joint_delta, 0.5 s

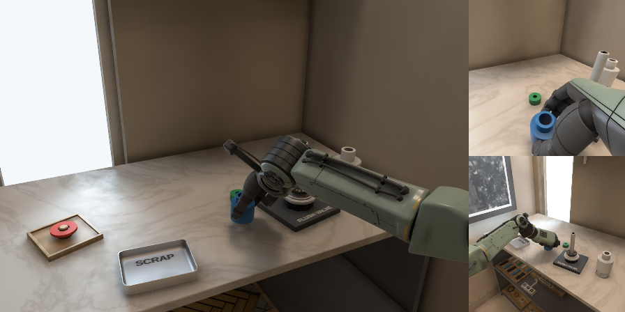R joints -24 0 92 -33 -57 93, 614 147 62, 39 33 -86, 65 -76 0, 46, tips 19 22 149, 31 87 150, 8 87 150, -14 51 67. Torso joints 694. Base. Camera -132 484 550, 84 -35 -41, -38 -92 1

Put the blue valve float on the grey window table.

R499504447482542534485t501519496i499490498m500491497r500500500 B500500500
